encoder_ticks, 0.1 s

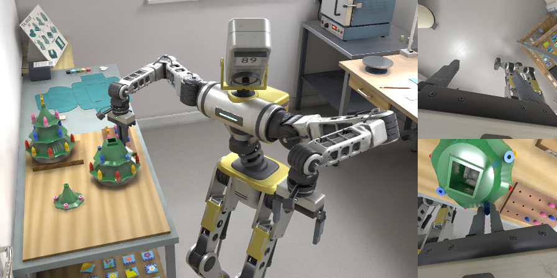R joints 98 119 -98 131 -94 92 9, 210 -451 947, 0 0 -100, 5 -100 0, 12. L joints -3 116 10 101 116 -91 14, 359 435 1106, 0 0 -100, 0 -100 0, 110. Torso joints 417. Base. Camera 1221 917 1942, -64 -58 -51, -67 74 0
3162,3401,929,3537,980,3089,2150,12,2019,3362,2156,3203,3371,1014,2213,110,417,0,0,2048

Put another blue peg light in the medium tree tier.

3158,3401,921,3536,974,3080,2150,0,2019,3363,2156,3203,3371,1014,2213,110,417,0,0,2048
